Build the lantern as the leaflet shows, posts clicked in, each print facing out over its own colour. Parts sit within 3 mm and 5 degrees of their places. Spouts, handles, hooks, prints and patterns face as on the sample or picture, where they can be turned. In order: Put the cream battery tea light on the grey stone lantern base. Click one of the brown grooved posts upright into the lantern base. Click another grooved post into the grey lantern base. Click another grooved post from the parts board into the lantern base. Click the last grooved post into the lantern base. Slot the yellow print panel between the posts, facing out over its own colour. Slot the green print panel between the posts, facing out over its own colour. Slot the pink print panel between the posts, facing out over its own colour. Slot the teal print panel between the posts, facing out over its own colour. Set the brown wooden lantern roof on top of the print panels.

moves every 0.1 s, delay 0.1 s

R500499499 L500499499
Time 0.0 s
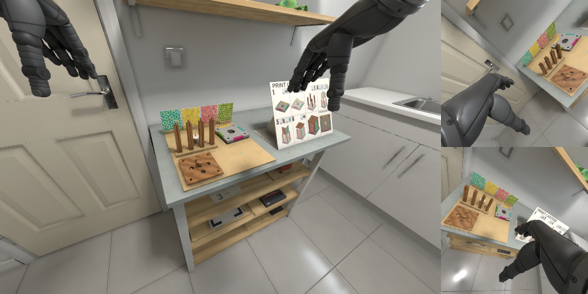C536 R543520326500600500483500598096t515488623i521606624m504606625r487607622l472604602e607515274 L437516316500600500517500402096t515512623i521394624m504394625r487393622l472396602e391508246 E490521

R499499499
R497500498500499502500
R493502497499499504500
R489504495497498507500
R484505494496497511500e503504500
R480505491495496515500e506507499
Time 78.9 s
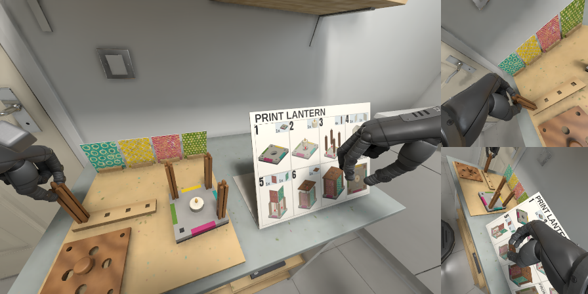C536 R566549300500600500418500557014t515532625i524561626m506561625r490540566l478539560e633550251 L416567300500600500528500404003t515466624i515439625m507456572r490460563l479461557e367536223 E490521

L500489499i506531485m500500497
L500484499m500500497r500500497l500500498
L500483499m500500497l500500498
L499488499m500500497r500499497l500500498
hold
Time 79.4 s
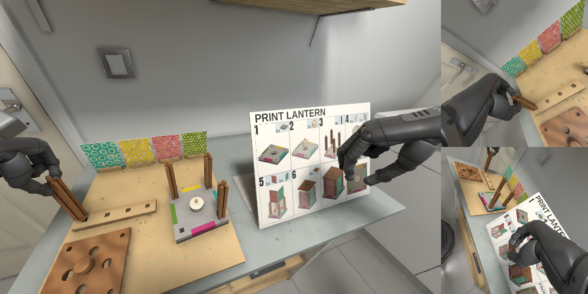C536 R566549300500600500418500557014t515532625i524561626m506561625r490540566l478539560e633550251 L416562300500600500528500404003t515465624i516439625m507456568r490460560l479461554e367534224 E490521

Lm500500497r500499498l500499498
L500499499
hold
L505499499m500499499r500499499l500499499
L513498498499499498500
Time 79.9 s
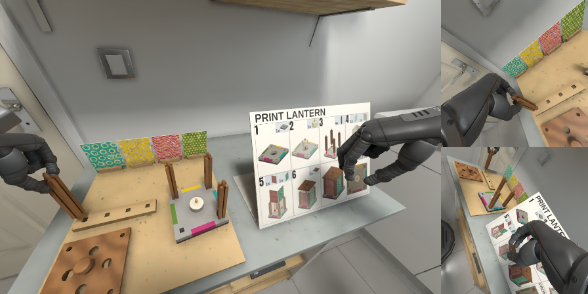C536 R566549300500600500418500557014t515532625i524561626m506561625r490540566l478539560e633550251 L416560300500600500528500404003t515465624i516439625m507456564r490459557l478459551e367534224 E490521

L525497498498498496500e508484512
L538495497497497493500
L549494497497496491500
L555495497496496490500
L557495497496496490500
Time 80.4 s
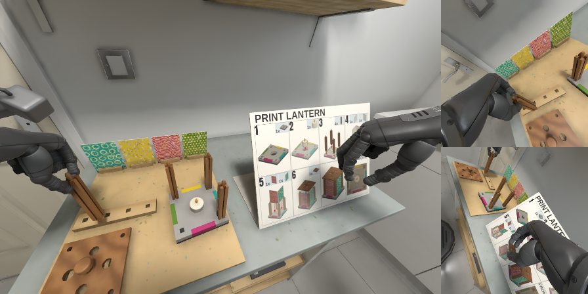C536 R566549300500600500418500557014t515532625i524561626m506561625r490540566l478539560e633550251 L427560300506600497531496405003t515465624i516439625m507455563r490458556l478459551e372527231 E490521

L557495496496496489500e525477529
L556495496496496489500e527477527
L553495496496496490500
L546498497497496491500
L535503497498497493500
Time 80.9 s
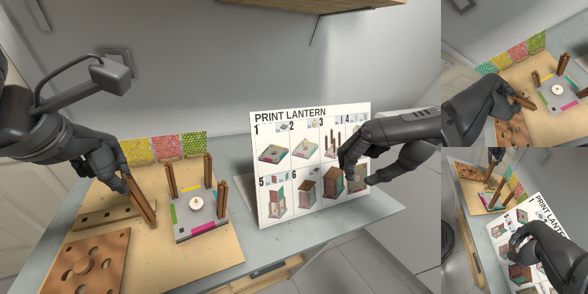C536 R566549300500600500418500557014t515532625i524561626m506561625r490540566l478539560e632550251 L458557298525596491536482408003t515465624i516439625m507455563r490458556l478459551e383516245 E490521

L521509498499498495500
L509514498
L502513499
hold
L499501499
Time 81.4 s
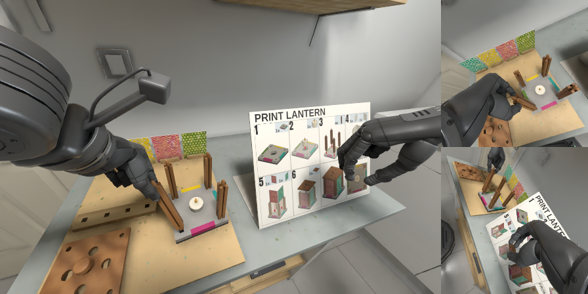C536 R566549300500600500418500557014t515532625i524561626m506561625r490540566l478539560e632550251 L469562297532594490537478410003t515465624i516439625m507455563r490458556l478459551e388515251 E490521

hold
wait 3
L498499499
hold
hold
hold
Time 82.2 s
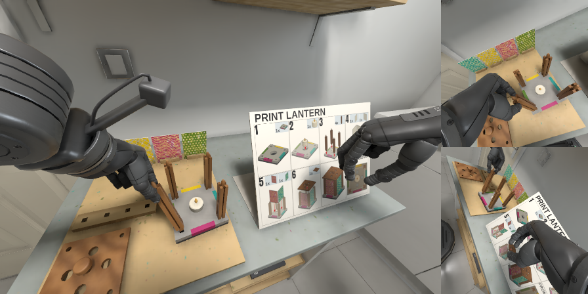C536 R566549300500600500418500557014t515532625i524561626m506561625r490540566l478539560e632550251 L468562298532594490537478410003t515465624i516439625m507455563r490458556l478459551e388516251 E490521

L499500498500501499500
L499501498
L499502498500501499500
L499501499
L497501500
L496501501
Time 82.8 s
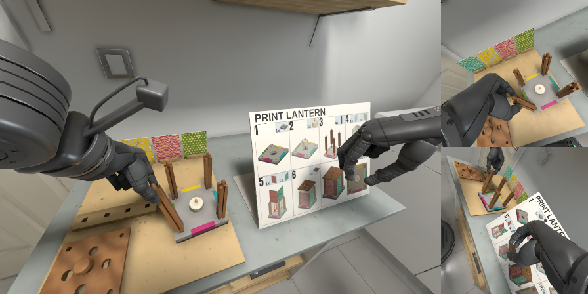C536 R566549300500600500418500557014t515532625i524561626m506561625r490540566l478539560e632550251 L468563297533594490536477409003t515465624i516439625m507455563r490458556l478459551e387517251 E490521

L496501500
L499500499501500502500
L507499496503500507500
L515498492506500512500e527475509
L521498490507500516500t505469485i506531484r499499500e539468512
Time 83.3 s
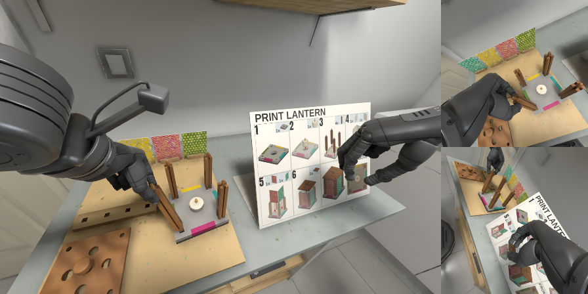C536 R566548300500600500418500557014t515532625i524561626m506561625r490540566l478539560e633550251 L468564298529595491537480409003t515465624i516439625m507455563r490458556l478459551e389516252 E490521

L522498490507500517500e543468512
L519500491506500516500
L515500492505500513500
L508500495
L503499497501500502500
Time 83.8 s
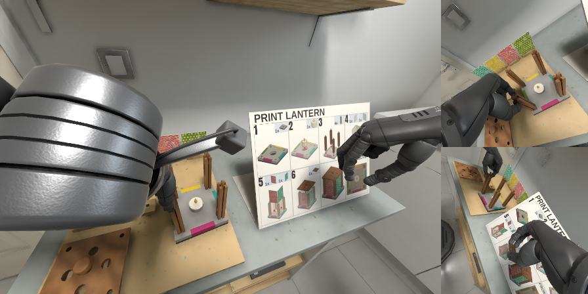C536 R565549300500600500418500557014t515532625i524561626m506561625r490540566l478539560e632550251 L476564294504600501539500408003t516465624i516439625m507455563r490457556l478459551e407502257 E490521

hold
hold
L499499499
L500501499
L499505499
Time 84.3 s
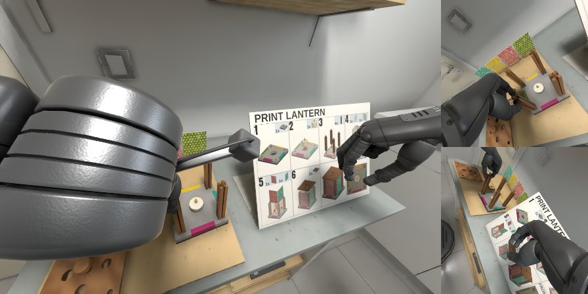C536 R565549300500600500418500557014t515532625i524561626m506561625r490540566l478539560e632550251 L477564294502600502539501408003t516465624i516439625m507455563r490457556l478459551e409501258 E490521

L499509499
L499511499
L499512498
hold
hold
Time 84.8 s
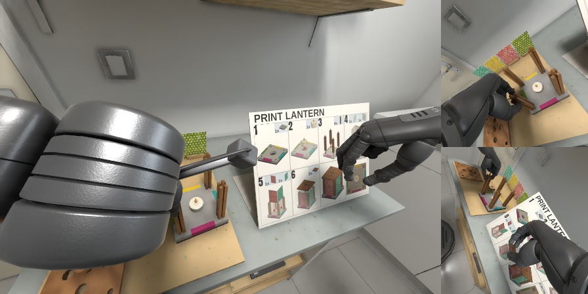C536 R565549300500600500418500557014t515532625i524561626m506561625r490540566l478539560e632550252 L477567294502600503539502408003t517465624i516439625m507455563r490457556l478459551e409503259 E490521

Lt502469485
hold
L499502499t501476490i504524490
L499497499t501491497i501509497
L499492499t501501500i498500500
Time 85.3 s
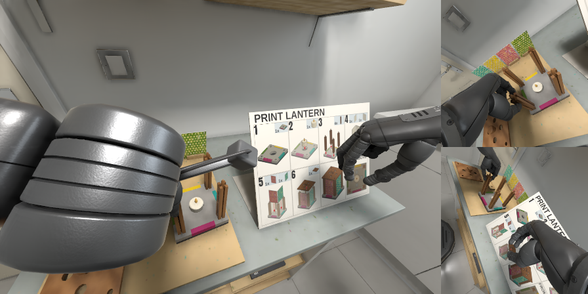C536 R565549300500600500418500557014t515532625i524561626m506561625r490540566l478539560e632550252 L477567294502600503539502408003t517465624i520439625m507455563r490457556l478459551e409503259 E490521

L499491499500501500500t500501500i496499500
Lt500501500i499499500
Lt500501500i499498500
L499498499t500502499i499498499
L499493499
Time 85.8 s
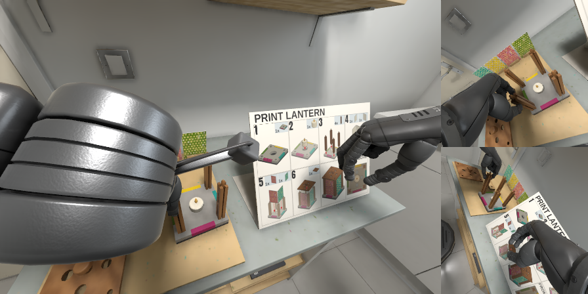C536 R565549300500600500418500557014t515532625i524561626m506561625r490540566l478539560e632550251 L477565294502600502539501408008t517468624i516436625m507455563r490457556l478459551e409502258 E490521

L499485499t500503500m500500502r500501502l500501501
L499478499t499502501i500500501m500501505r500500504l501502505
L499476499t498501501i500500501m499501511r500502510l501502509e500492490
L500483499500503500500t498497501i500503501
L500492499500507501500t499496500i500505500
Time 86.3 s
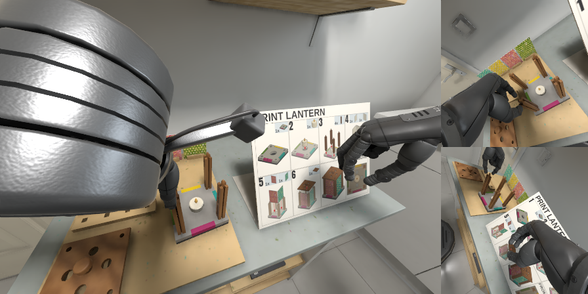C536 R565549300500600500418500557014t515532625i524561626m506561625r490540566l478539560e632550251 L477558294502600502539501408011t516471624i515434625m507457569r490458561l479461556e408500256 E490521

L500497499500512501500t500495500i501506500
L499499500500516500500i501504499
L500499500500519500500t501493498i501508497m500500498r500500498l500500498
L500499500500521500500t500500499i500502500m501500500r500501500l501500500
L500498499499521501500t500497499i500504499m500500499r500500499l501500500
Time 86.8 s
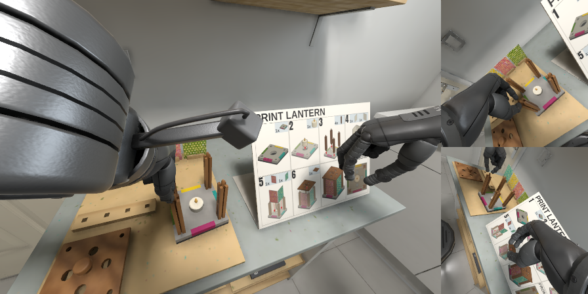C536 R565549300500600500418500557014t515532625i524561626m506561625r490540566l478539560e632550251 L478556294501600502515501401000t516464623i516444624m506456573r490459565l478461559e403503255 E490521

L500498500499521500500t500495499i501506499m500500497r500500497l500499498
L501498500499521500500t501492498i502508497l501500497e485513499
L500498500500521500500t500503502i499494502m500500502r500500502l500500501
L500498499500519501500m500500502r500500502l500500502
L500499499500518500500m500500503r500500502l500500502
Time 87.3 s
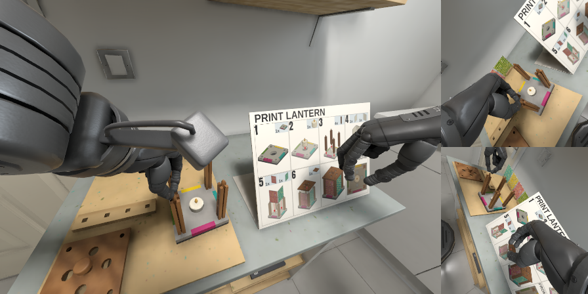C536 R566549300500600500418500557014t515532625i524561626m506561625r490540566l478539560e632550251 L478555294501600500483500401000t516461623i517447624m506456572r490460564l479461557e395510255 E490521

L500499500500514500500r500500501
L500499500500510500500t500501500
L499499499500505500500
hold
hold
